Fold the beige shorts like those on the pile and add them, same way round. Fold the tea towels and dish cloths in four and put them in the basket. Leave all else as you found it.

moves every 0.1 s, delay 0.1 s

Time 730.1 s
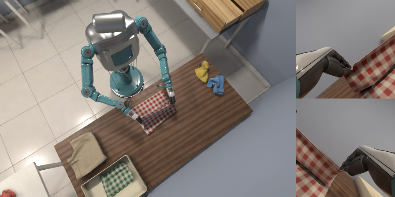C573 R484840303554573458552431449000t510549621i520538621m504552628e377808359 L549840344516572433472569567000t514459624i522452625m502451625e526824465

R482523527501500502500 L482523526502500500500e488516525
R482524527502500502500 L483524525502500500500
R482525527502500502500 L483524525502500501500
R482524526502500502500 L483524526503500501500
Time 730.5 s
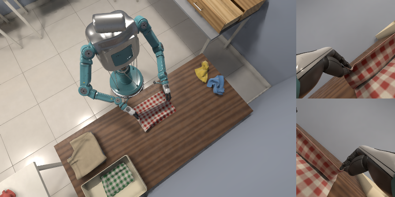C573 R476850314552575459554434448000t510549621i520538621m504552628e369813365 L542850355516574435472567569000t514459624i522452625m502451625e521831476

R483523525502500502500 L483524526503500501500
R485520521502500502500e487504510 L486520521503500501500
R489516516e491502507 L489515515
R494509509e495501504 L494509509
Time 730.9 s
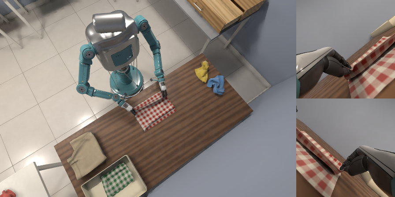C573 R469859325550577461555437446000t510549621i520538621m504552628e362817370 L535859366514577438470564571000t514459624i522452625m502451625e515835485

Re498501501
hold
R500500500
hold
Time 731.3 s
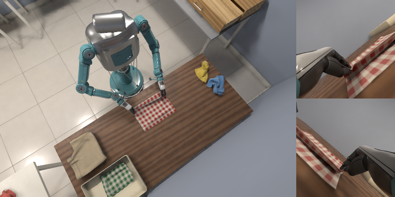C573 R467862327550577461556437446000t510549621i520538621m504552628e361818371 L533862368514577438470563572000t514459624i522452625m502451625e513836487

hold
R499501501500499501500 L499501502
R498502502 L498502504501500501500
R496503505501500501500 L497503506
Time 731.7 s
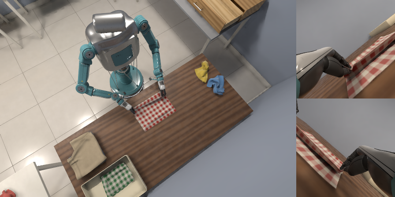C573 R467862328550578462557437446000t510549621i520538621m504552628e361817371 L533862368514577438470563572000t514459624i522452625m502451625e513836487

R495504507 L495504508501500500500
R496503506501500501500 L495503507501500500500
R497503504 L497502506
R498502502 L499502504501500500500
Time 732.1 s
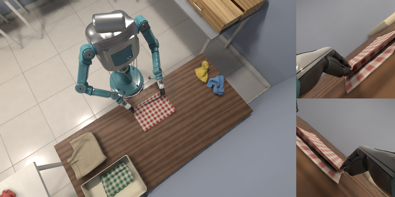C573 R465863330549579462557439445000t510549621i520538621m504552628e360817372 L531863371513578439470562573000t514459624i522452625m502451625e512837490

hold
L500500500
R500500500
hold
R500499501t508514493i500497498m500490494 Lt504476489i497514494m503505497
R499498501t506489502i502520506m499511500 L499499500t502502498i499490501m501488500
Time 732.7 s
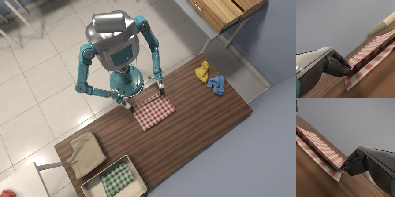C573 R465864331549579463557439445000t510549621i520538621m504552628e359818372 L531864372513579440470561573000t514459624i522452625m502451625e512837491

R499498501t504470504i502537506m500524499 L499498501t501527501i499470502m502467502
R499498501t505461505i500542505m500529498 L499498501t501534500i498463501m501466500
R500499501t510454503i502541502m501522498 Lt501532500i498475499m501476499
Rt504477500i501521498m501513498 Lt500515499i499486498m501490498
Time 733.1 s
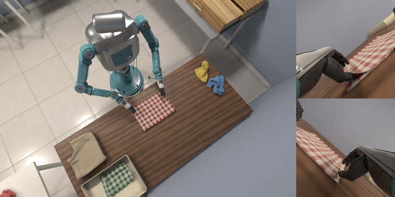C573 R465863331549579463557439445040t513520625i520574626m503577627e359817372 L531863372513579440470561573047t515483625i522422627m504420626e512836491

Rt502493499i501508499 Li499495499
Rt501499500i500501501 Lm500499500
Rt499500500 Lt499503500
R499500501 L499500502
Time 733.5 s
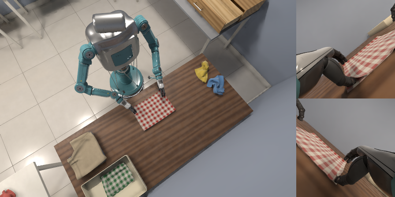C573 R465863331549579463557439445063t516508624i521587625m504585625e359817372 L530863372513579440470561573060t515490624i521414626m504415625e512836491

R495499505i500499500 L496499507t500504500
R491497510501500500500 L493497512501500501500
R488494513501500501500t499499500 L491494517
R488491514501500501500 L491491518502500501500
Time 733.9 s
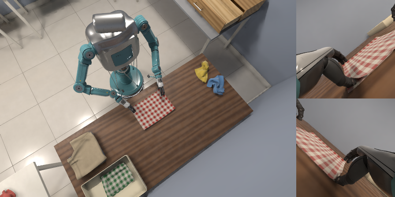C573 R462862334549579463557439445062t515508624i521585626m505586625e356816373 L528862376513579440470560574064t515493624i521414626m504415625e512837494

R489489511502500502500 L493489517503500501500t500499500
R491487508503500503500t501500500 L496486513504501501500
R493484506504499504500 L499483511505500502500
R494481504504500504500 L501481510505500502500e522488505
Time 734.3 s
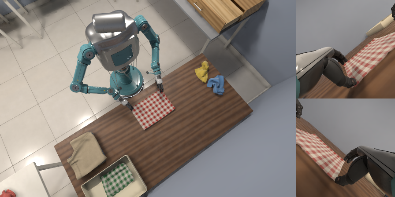C573 R457857338546582466559443443062t515508624i521585626m505586625e351812372 L526857382511582444469556577063t515493624i521414626m504415625e515835501

R495478503505500504500 L501479510506500502500
R496478502505500504500 L502478508506500502500
R497481501503500504500 L503480505505500502500
R498486500502500503500 L503486503503500502500
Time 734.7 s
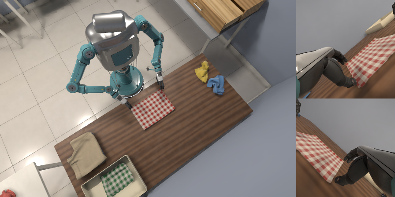C573 R455848340541587471563451440062t516508624i521585626m505586625e348805368 L526848387509587451467549581063t515492624i521414626m504415625e523830502

L502493501
hold
R500500500
L500500500
B501502498
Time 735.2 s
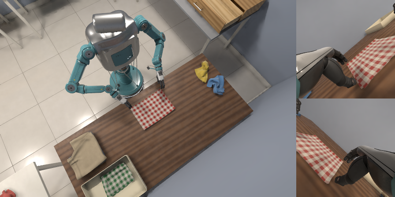C573 R455846340539588472564453439062t516508624i521585626m505586625e348802366 L527846387508588453466547582063t515492624i521414626m504415625e526828501

B504508489
R501500500 B509520473
B514532457
B518541444
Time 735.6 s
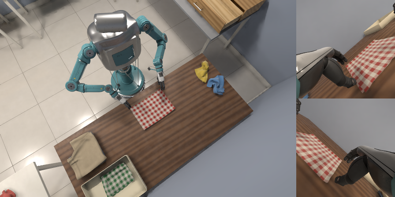C573 R453846339538588470560452436062t516508624i521585626m505586625e348802370 L528845383505588452471547583063t515492624i521414626m504415625e532828498

B521546436
B523549432
B523548433
B521543439
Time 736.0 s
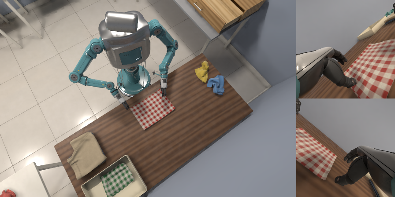C573 R450846339531588464546453425062t516508624i521585626m505586625e352802388 L532846367496588452487547587063t515492624i521414626m504415625e556828481

B516536450
B511526464
B506514481
B502506491
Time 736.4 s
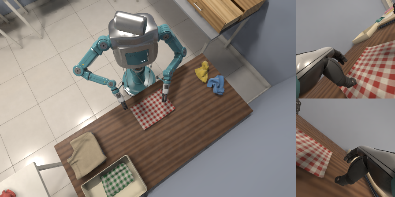C573 R448846339526588460536453420062t516508624i521585626m505586625e358802403 L533846356489588453499547588063t515492624i521414626m504415625e574828462

B500510485
B500523469
B501536453
B502545441
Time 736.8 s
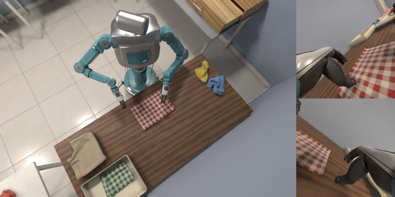C573 R445846341524588458532453418062t516508624i521585626m505586625e360802410 L531845353487588454504547588063t515492624i521414626m504415625e579828457

B503550434
B503551432
B502549435
B502544442
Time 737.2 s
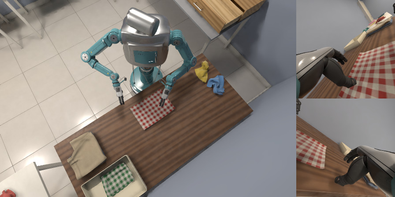C573 R442846351514588454513453413062t516508624i521585626m505586625e371802434 L528846345477588457523547585063t515492624i521414626m504415625e595828439

B502536452
B501524467
B500511484
hold
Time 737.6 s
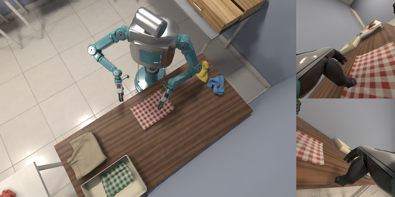C573 R441846358508588453502453412062t516508624i521585626m505586625e383802451 L526846340472588461533547582063t515492624i521414626m504415625e605828423

hold
hold
hold
hold
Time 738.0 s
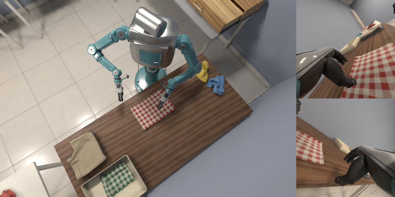C573 R441846358508588453502453412062t516508624i521585626m505586625e383802452 L525846341472588461533547582063t515492624i521414626m504415625e605828422

hold
R513500500502504500500 L499500496501502498500
R527499499505508499500 L499500491503505496500
R539499498507512499500 L499500487505508495500
R544499498508515499500 L499499485505509494500
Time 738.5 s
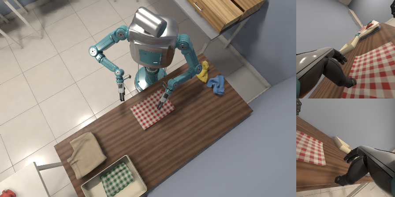C573 R446846358506589455497455411062t516508624i521585626m505586625e387806448 L525846339473589463537545581063t515492624i521414626m504415625e606826419

R546499499509516499500e549531459 L498499485505510493500
R544498498509516498500e553525459 L498500485506510493500
R541499497509516498500e556520463 L499500485506510493500
R539499497509516499500e558515468 L498500485506510493500
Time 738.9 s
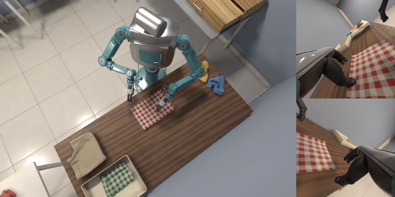C573 R464845358500594466476467409062t516508624i521585626m505586625e406819432 L525846333478594474552534578063t515492624i521414626m504415625e607818406

R536499498509516499500e557509472 L498499485506510493500
R534499497509517499500e555504475 L498500485506510493500
R531500496509517499500 L499500486506510493500
R530499495509516499500 L499500486506510494500
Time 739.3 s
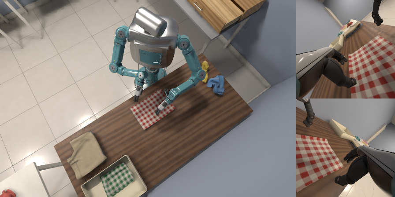C573 R480845357495598480454480414062t516508624i521585626m505586625e430823420 L524846327485598485566521572063t515492624i521414626m504415625e605811396

R528499495508515498500e556503497 L499501486505510494500
R525504496507514497500e560509511 L498505486504510494500
R523519497506512497500e544504508 L498516486504509494500
R521533496504509497500e522495498 L499528486504509495500
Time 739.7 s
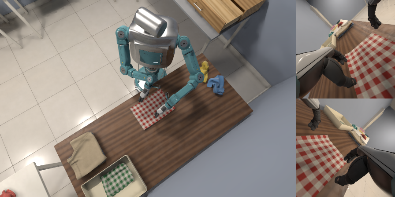C573 R492846355495600493435492425062t516508624i521585626m505586625e454824418 L524847322493600494578509562063t515492624i521414626m504415625e599806388

R513540496502507498500e505494494 L500537490502508497500
R506541498502505498500e499496495 L500539494501505498500
R502534500501503498500e496498496 L500534499
R500524499e495498497 L500524500500501499500
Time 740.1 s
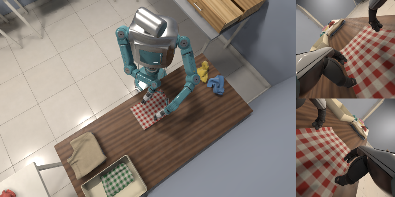C573 R498861355498600499426497432062t516508624i521585626m505586625e460822416 L524861317498600499584502554063t515492624i521414626m504415625e591808385

R500513500e496499498 L500513500
R500504500
hold
hold
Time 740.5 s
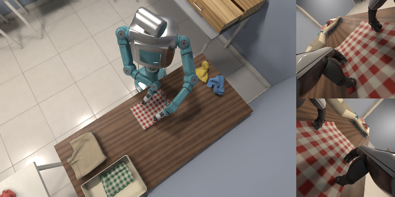C573 R498868355499600499426498433062t516508624i521585626m505586625e458822415 L524868317499600499585502553063t515492624i521414626m504415625e588810385

R500500500
R500502500 L500501500
R500504500 L500502500
R500504500 L500503500
